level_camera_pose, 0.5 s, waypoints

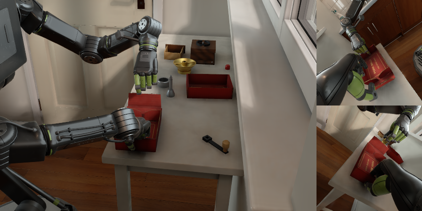R -75 641 873, 5 98 20, 14 -20 97, 0, tips 15 41 122, 16 57 124, 7 45 62, -10 43 56, -22 42 51. L -57 561 1065, -1 100 -8, 11 8 99, 27, tips 16 -18 106, 16 -76 107, 6 -44 74, -10 -40 66, -21 -39 60. Base. Camera 663, 0 50 87, 100 0 0
R481660468505598520514480597000t500500500i500500500m500500500r500500500l500500500 L486640516499600492511508599027t500500500i500500500m500500500r500500500l500500500 B500500500

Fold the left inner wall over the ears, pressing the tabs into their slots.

R481663468504598519514481597000t502513495i503486494m500499501l501500500 L486641516499600492511508599037t501510512i498488513m500500499
